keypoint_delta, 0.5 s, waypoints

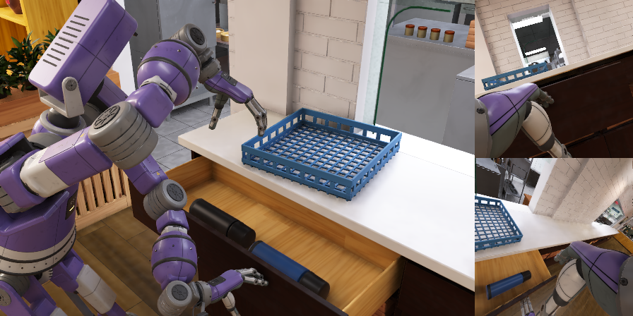R -9 454 994, 0 100 0, 98 0 -17, 96, tips 15 -12 123, 21 106 124, 4 106 125, -13 107 122. L 21 911 891, 61 78 14, -56 55 -63, 96, tips 15 11 123, 21 -104 125, 4 -104 125, -13 -105 122. Camera 991, -1 48 88, 100 2 0

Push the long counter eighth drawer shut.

R499500499501499501501499501 L550500550t500500500i500500500m500499499r500498499
